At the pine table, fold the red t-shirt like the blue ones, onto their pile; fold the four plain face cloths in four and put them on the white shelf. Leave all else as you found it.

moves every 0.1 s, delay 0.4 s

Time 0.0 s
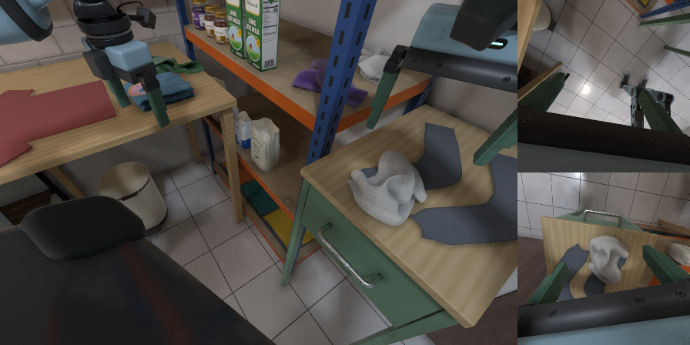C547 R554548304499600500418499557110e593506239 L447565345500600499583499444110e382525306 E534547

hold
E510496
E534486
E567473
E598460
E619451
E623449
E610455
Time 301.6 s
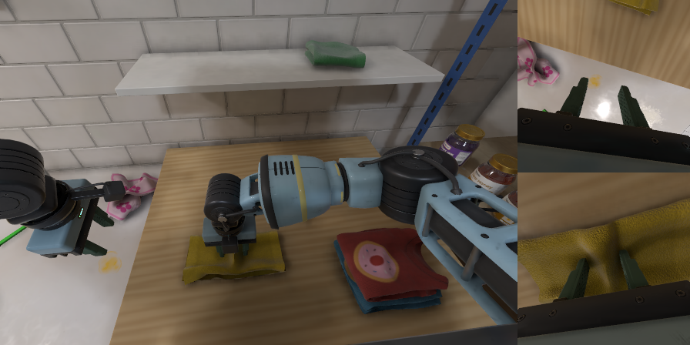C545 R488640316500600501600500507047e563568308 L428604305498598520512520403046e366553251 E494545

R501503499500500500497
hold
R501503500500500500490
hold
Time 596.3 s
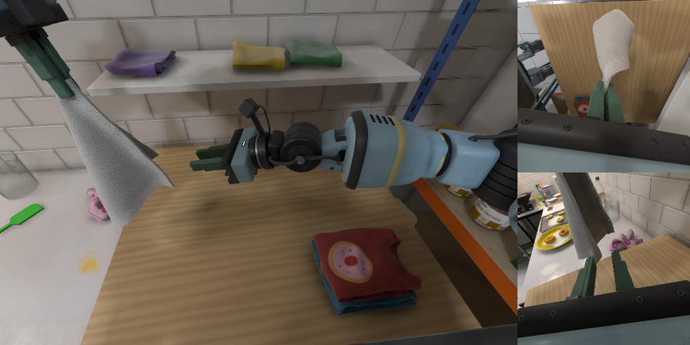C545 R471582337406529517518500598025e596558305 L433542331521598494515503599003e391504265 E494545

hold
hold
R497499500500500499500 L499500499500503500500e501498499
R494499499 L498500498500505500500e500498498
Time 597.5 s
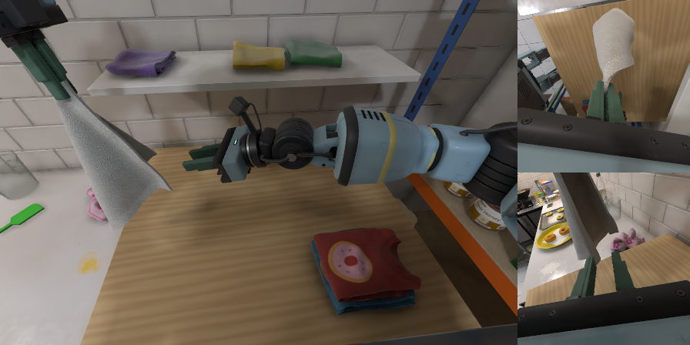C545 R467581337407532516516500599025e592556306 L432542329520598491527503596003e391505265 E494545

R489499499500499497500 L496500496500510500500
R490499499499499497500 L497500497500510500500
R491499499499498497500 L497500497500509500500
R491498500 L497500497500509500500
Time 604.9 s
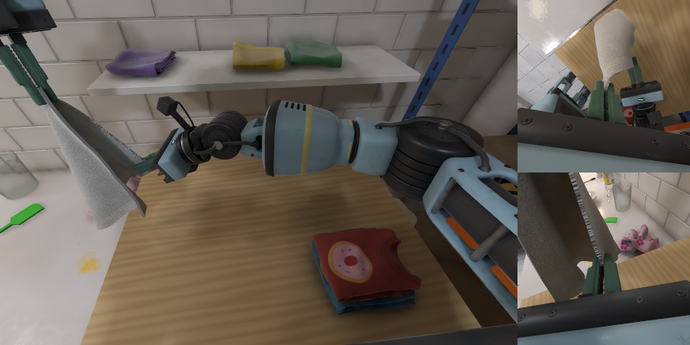C545 R440586337410544509510500599004e563557310 L427542325515597483565503576003e390506265 E494545

hold
hold
hold
hold
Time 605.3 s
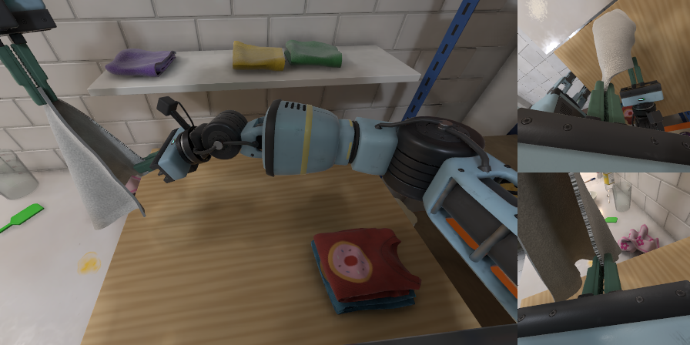C545 R440586337410544509510500599004e563557310 L427542325515597483565503576003e390506265 E494545

hold
hold
hold
hold
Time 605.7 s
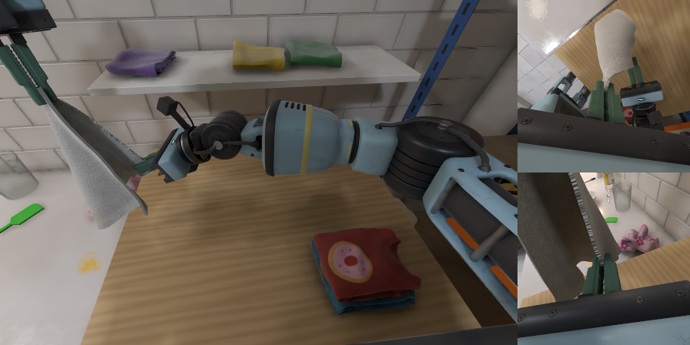C545 R440586337410544509510500599004e563557310 L427542325515597483565503576003e390506265 E494545

hold
hold
hold
hold
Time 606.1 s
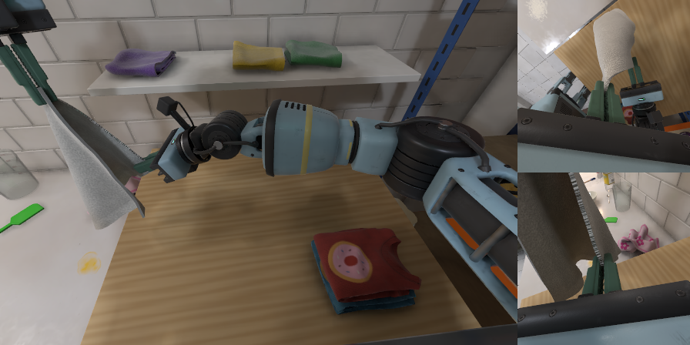C545 R440586337410544509510500599004e563557310 L427542325515597483565503576003e390506265 E494545

hold
hold
hold
hold
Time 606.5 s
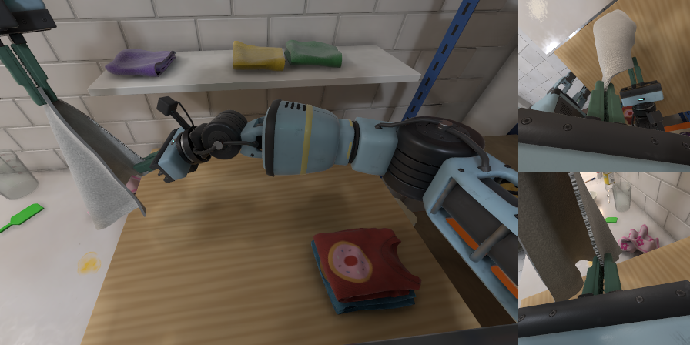C545 R440586337410544509510500599004e563557310 L427542325515597483565503576003e390506265 E494545

hold
hold
hold
hold
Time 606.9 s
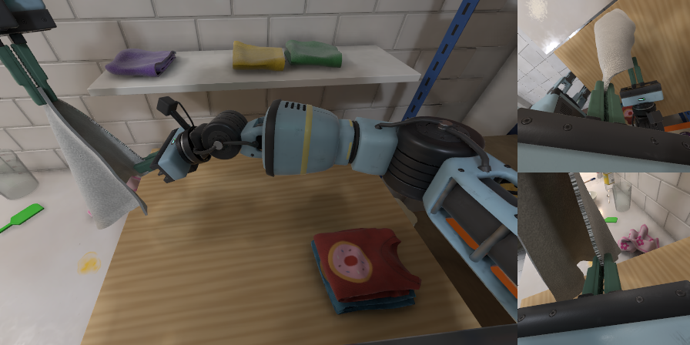C545 R440586337410544509510500599004e563557310 L427542325515597483565503576003e390506265 E494545

hold
hold
hold
hold
hold
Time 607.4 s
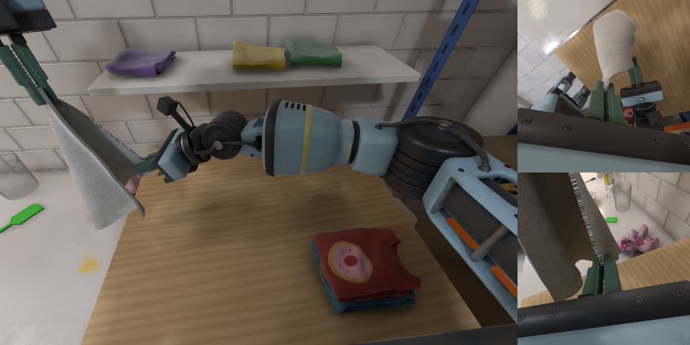C545 R440586337410544509510500599004e563557310 L427542325515597483565503576003e390506265 E494545

hold
R503498499500499498500 L500500499501505501500
R506496499500499495500 L500501499502509501500
R507494499500499494500 L500501498502511501500
R507495498500499494500 L499502498501511501500
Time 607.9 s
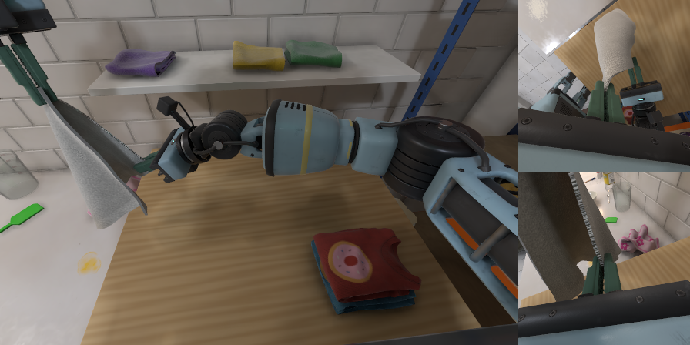C545 R440586337410544509510500599004e563557310 L427542325515597483565503576003e390506265 E494545

R507495498499499493500 L499502498501511501500
R508495498499499493500 L500502498501512501500
R508495497500499493500 L500502498501513501500
R508495497500499493500 L500503498501513501500
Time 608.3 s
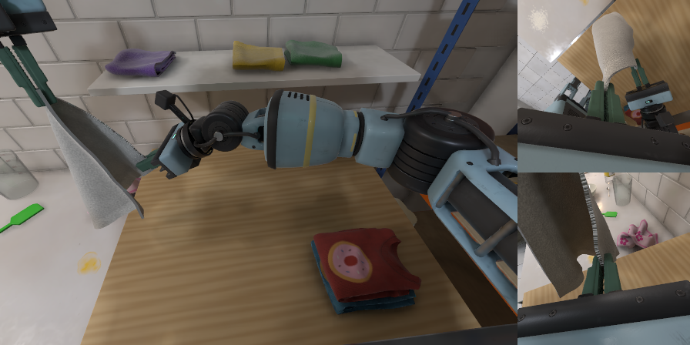C545 R442584337413549508509500600004e564553310 L427543325512598484573503569003e390507265 E494545

R509495498500498493500 L500503498502513501500
R509495498499498493500 L500503498502513501500
R510495497499499492500 L500503498502513501500e499499498
R510495496500499492500 L500504498502514501500
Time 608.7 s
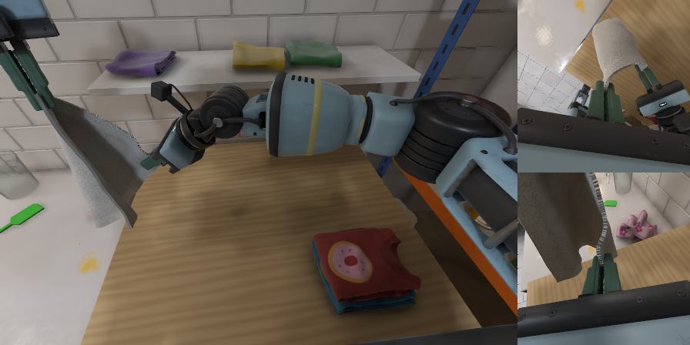C545 R446582336419558506507499600004e565548310 L427544324507598484585503553003e389507266 E494545

R511496496500498492500 L500504497502515501500
R512496497500498491500 L500504498502515501500
R512497497499499491500 L500504498502516502500
R512497496499499491500e499484497 L500505497502516502500
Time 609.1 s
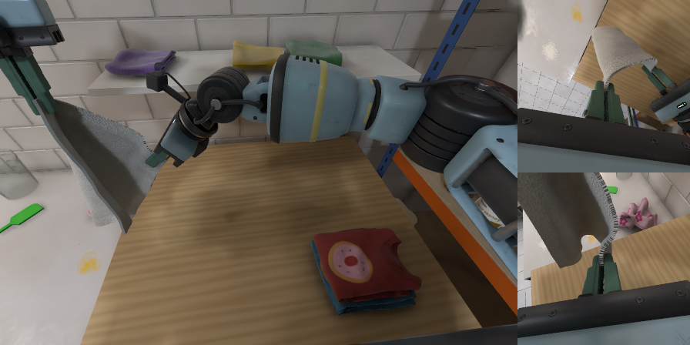C545 R450579334426567504505500600004e565543310 L427545323503599486593503536003e389508265 E494545

R513497496500498491500 L500505497502516501500
R514496495500498490500 L501505497502517501500
R515499494500499490500 L502507497502518501500
R515497495500499490500 L502506497502518500500
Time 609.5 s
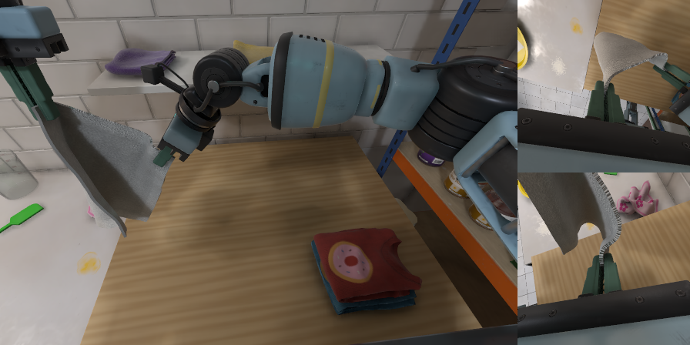C545 R455578333435576502503500600004e565537310 L427547322497599489599504513003e387509264 E494545

R516497495500498490500 L502506497502517499500
R516498494500498490500 L503507497502517499500e494503495
R516498493500499490500 L505508497503518499500e495502495
R516497493501499490500 L505508496503518499500
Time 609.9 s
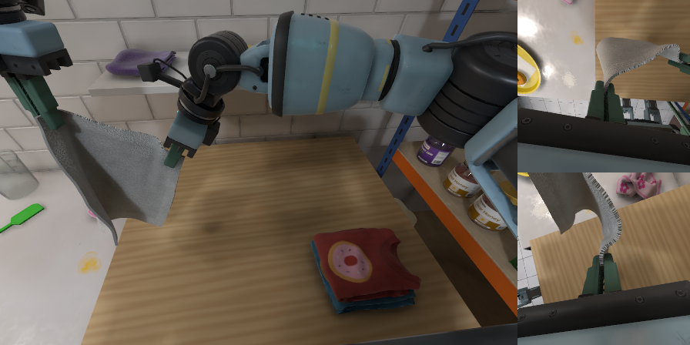C545 R462577331446584501501500600004e565532309 L427550321494600494599505487003e385510264 E494545

R516498493501498490500 L505509496502518499500
R516498493500498490500 L506508496502518499500
R517499493500499490500 L507509496502517499500
R517499493500499490500 L506509496502517499500
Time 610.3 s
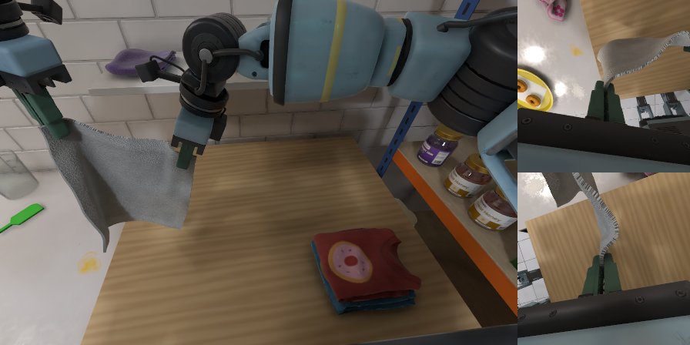C545 R469575328460592500499500600004e565526307 L429553319495600500592505462003e383512262 E494545

R516499493500498490500 L507509496503517499500
R515500493500498491500 L507510496503516499500
R514500494501499491500 L506509496502516499500e498503499
R515500495502500491500 L507509496502516499500
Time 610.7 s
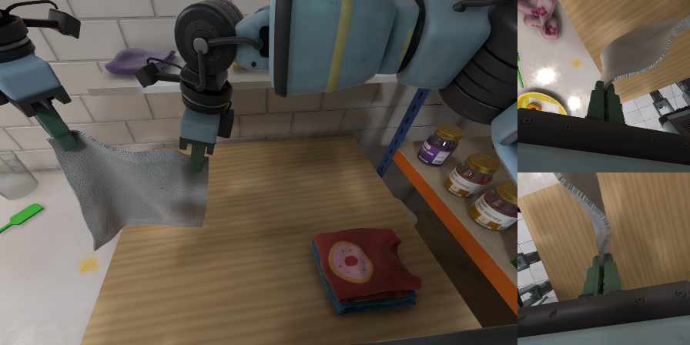C545 R476574324474596500496499600004e565522306 L431557317496600504580505440003e380515261 E494545

R514500495502500492500 L507510496502515499500
R514501495502500492500 L507511496501514499500
R513500495503500492500 L508509497501514499500
R512501495503499493500 L508509496501513499500
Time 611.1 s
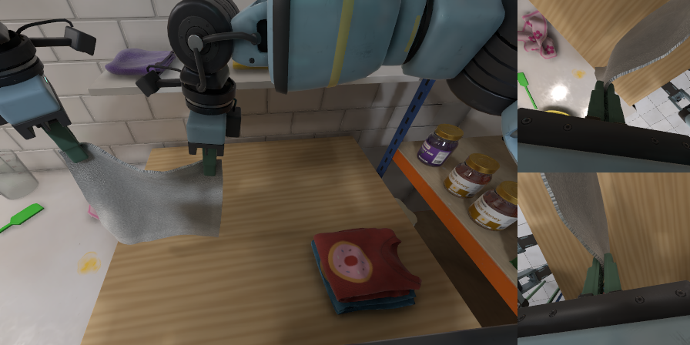C545 R482575322487599500494499600004e565519305 L434561316499600509563507422003e378518260 E494545

R512501495503499493500 L508509495501513498500
R512500495502500493500 L509509496501513498500
R511500495502500494500 L509510496501512499500
R511500496502500494500 L509510496501511499500
